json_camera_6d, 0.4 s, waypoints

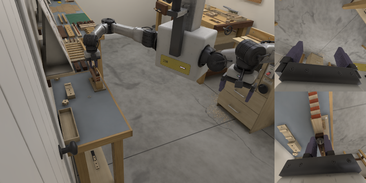R -292 -175 1349, -3 81 59, 91 -22 34, 23. L 390 3 810, -2 81 59, -76 -40 52, 94. Base. Camera 784, 2 -81 -59
{"right": {"position": [-0.292, -0.175, 1.349], "rotation": [-0.405, -0.546, 0.733, 0.914, -0.219, 0.341], "gripper": 0.023}, "left": {"position": [0.390, 0.003, 0.810], "rotation": [-0.650, 0.434, -0.624, -0.760, -0.396, 0.516], "gripper": 0.094}, "base": [0.000, 0.000, 0.000]}

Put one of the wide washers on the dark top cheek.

{"right": {"position": [-0.292, -0.175, 1.348], "rotation": [-0.405, -0.546, 0.733, 0.914, -0.219, 0.342], "gripper": 0.033}, "left": {"position": [0.390, 0.003, 0.810], "rotation": [-0.650, 0.433, -0.624, -0.760, -0.396, 0.516], "gripper": 0.094}, "base": [0.000, 0.000, 0.000]}
